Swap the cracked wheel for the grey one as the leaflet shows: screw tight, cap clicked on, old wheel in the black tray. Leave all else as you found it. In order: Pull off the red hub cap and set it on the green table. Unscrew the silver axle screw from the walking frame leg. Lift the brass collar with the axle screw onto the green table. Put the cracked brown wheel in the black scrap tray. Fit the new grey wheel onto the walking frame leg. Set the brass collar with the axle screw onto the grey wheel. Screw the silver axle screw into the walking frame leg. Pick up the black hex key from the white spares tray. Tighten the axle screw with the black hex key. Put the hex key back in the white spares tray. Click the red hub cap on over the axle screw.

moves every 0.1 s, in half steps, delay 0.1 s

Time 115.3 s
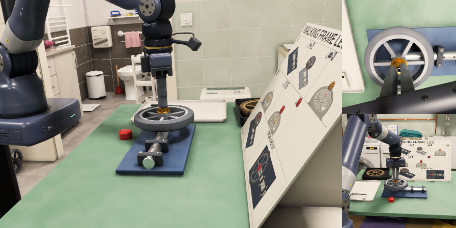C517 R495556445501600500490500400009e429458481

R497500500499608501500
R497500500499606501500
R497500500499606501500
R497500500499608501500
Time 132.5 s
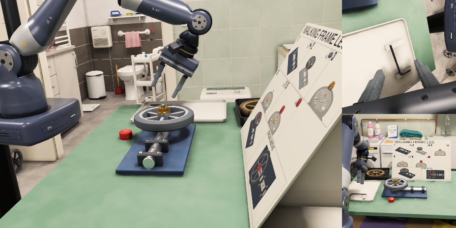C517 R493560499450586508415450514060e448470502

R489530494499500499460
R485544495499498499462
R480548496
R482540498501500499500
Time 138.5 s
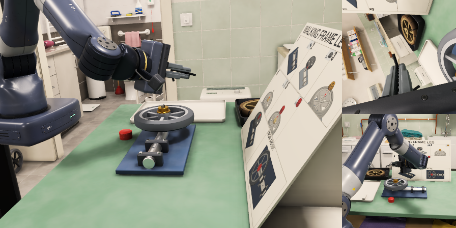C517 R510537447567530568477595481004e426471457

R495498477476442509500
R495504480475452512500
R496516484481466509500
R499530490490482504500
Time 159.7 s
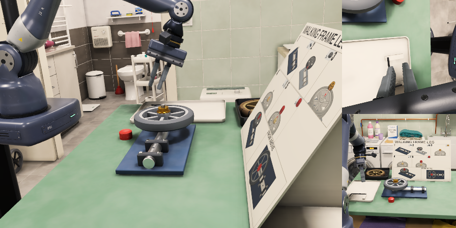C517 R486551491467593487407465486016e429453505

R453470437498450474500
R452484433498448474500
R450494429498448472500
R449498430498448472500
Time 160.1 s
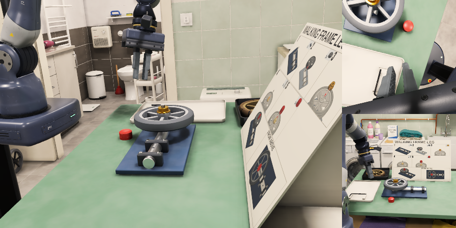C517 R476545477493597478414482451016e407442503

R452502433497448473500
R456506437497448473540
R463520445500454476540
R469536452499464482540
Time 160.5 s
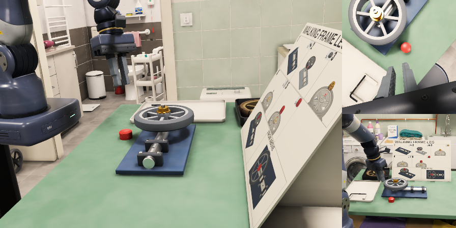C517 R466546463522595478437497422021e392439502

R486560467499480490536
R499574479
R506562489
R504542496
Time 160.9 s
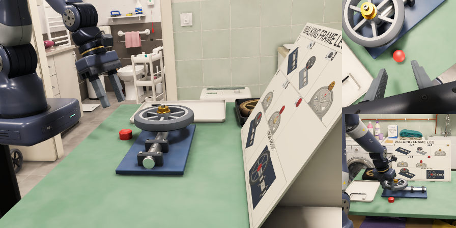C517 R464560456530594481447500415057e400441496

R500520500
hold
hold
R500500500
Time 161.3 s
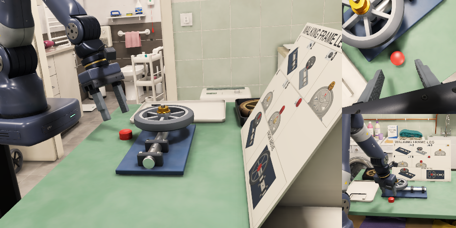C517 R464563456530594481447500415061e403442494

R501502499500500500490
R509516495
R516532491
R519544491
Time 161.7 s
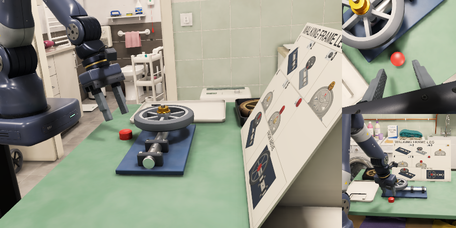C517 R466566455530593481447500415051e407444492

R519546491
R516542491
R510532493
R503516497
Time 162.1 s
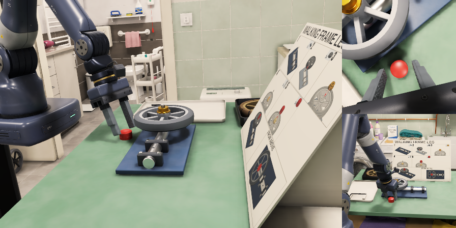C517 R470576453530594481447500415051e416449486

R499504499
hold
hold
R499498501
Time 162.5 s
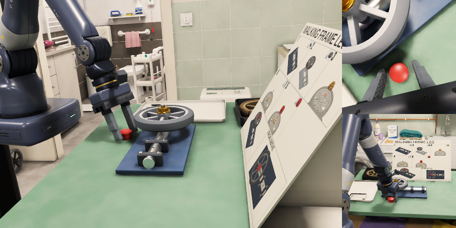C517 R470577453530594481447500415051e416449486

R496498501500500500460
R496498501500500500460
R497498500500500500460
R499500501500500500460
R499500501
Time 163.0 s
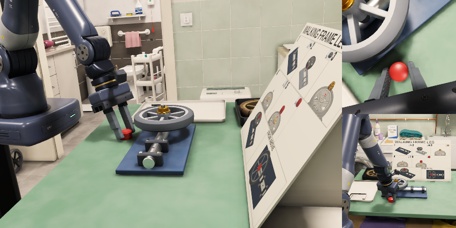C517 R469577453530594481447500415033e416449486

hold
hold
hold
R500480500
R499456499
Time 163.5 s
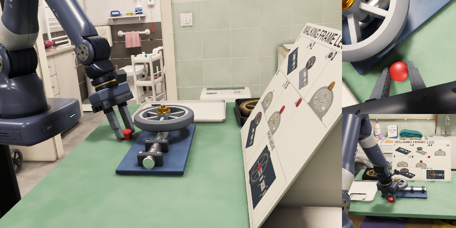C517 R469575453530594481447500415033e415448487

R497430500
R500414500
R511404498
R527410491500498500500
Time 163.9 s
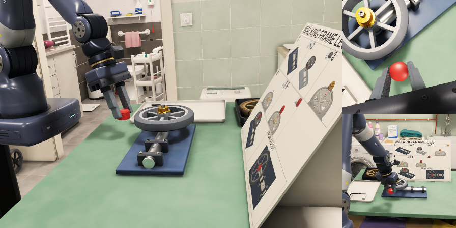C517 R470558453530593481447500415033e403442495

R556440481500496500500
R583476475501494499500
R592500472501494499500
R583504475500494497500
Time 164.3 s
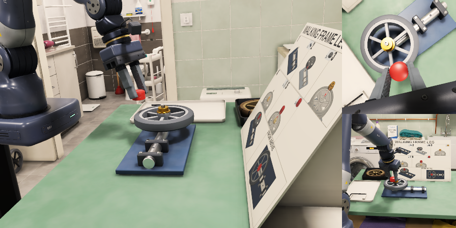C517 R486550448530594483450500413033e409444492

R562504481499496499500
R540502487499498499500
R519500494
R504500499
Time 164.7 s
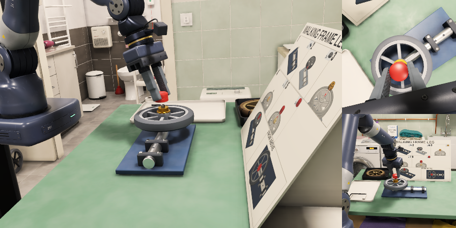C517 R496551445531593483452500412033e416448489

hold
hold
hold
R499502499
R499506499
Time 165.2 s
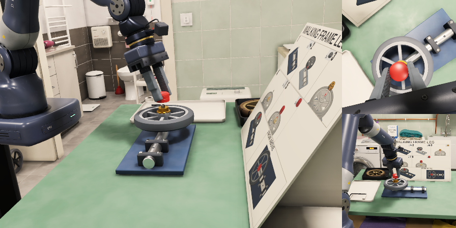C517 R496551445532593483452500412033e416448489

R499508499
R500510500
R499510501
R499508501
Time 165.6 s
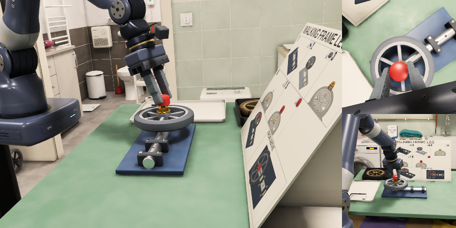C517 R496553445532593483452500412033e417449488

R497508500
R499508499
R499508499
R499508501
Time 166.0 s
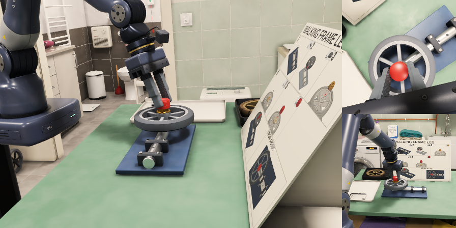C517 R496555445532593483452500412033e418449488

R500512500
R500510500
R500510500
R500514500
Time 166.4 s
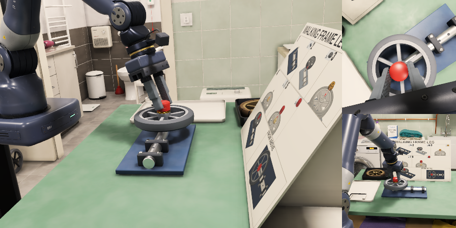C517 R496556445532593482452500412033e419450487

hold
R500498500
hold
hold
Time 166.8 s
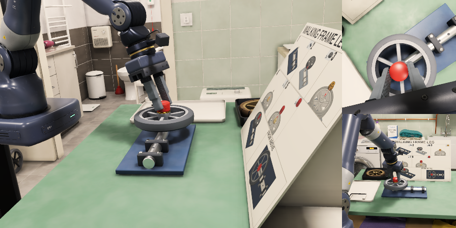C517 R496557445531593483452500412033e419450487

hold
hold
hold
R500496500
R500494500
hold
hold
R499498501500500500500
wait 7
R499498501500500500519
hold
hold
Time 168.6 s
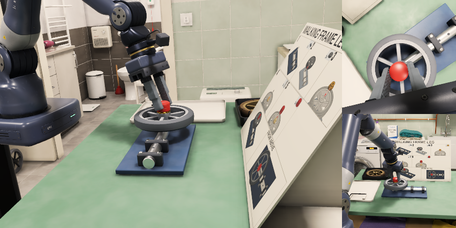C517 R496556445531593482452500412039e419450487

R499500499
R499494499
R497474500501500499500
R496450501501498499518
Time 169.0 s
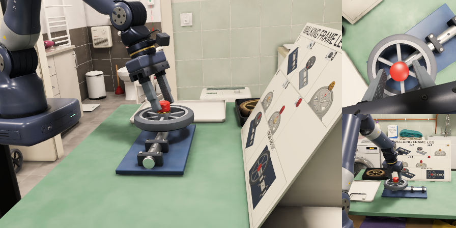C517 R496555445531593483452500412052e418449488

R486426505
R477414510
R473410514
R474420513
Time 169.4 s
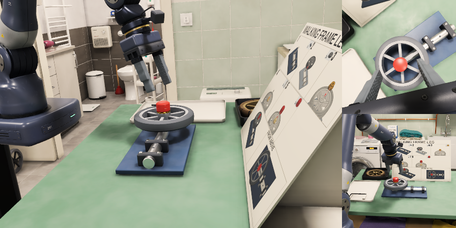C517 R492539447532593483453500412070e407443493

R480438511
R486462505
R494482503
R497494500
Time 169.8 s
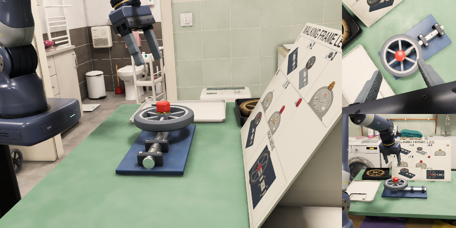C517 R489528449532593483453500412070e401441497

hold
hold
hold
hold
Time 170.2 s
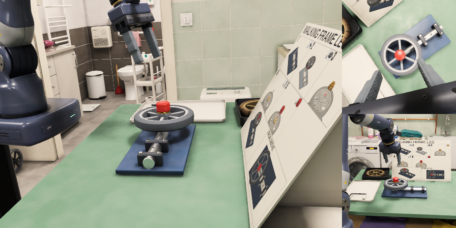C517 R489527449532593483453500412070e401441497

hold
hold
hold
hold
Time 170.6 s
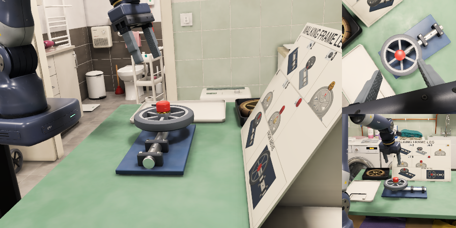C517 R489527449532593483453500412070e401441497

done
